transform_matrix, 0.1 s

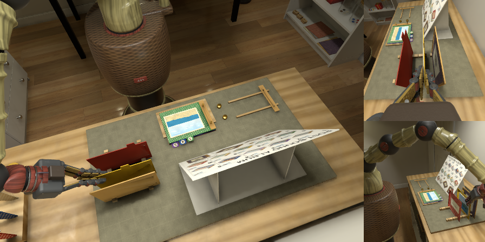R 654 -200 138, -6 64 -77, 100 4 -5, 4. Base. Camera 943 12 831, -51 11 -85, 28 96 -4
matrix: 0.000 0.998 -0.064 0.654 0.767 0.041 0.641 -0.200 0.642 -0.049 -0.765 0.138; gripper: 0.004
base: 0.000 0.000 0.000

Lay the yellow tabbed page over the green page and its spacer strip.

matrix: 0.001 0.998 -0.063 0.654 0.767 0.040 0.640 -0.201 0.641 -0.049 -0.766 0.140; gripper: 0.000
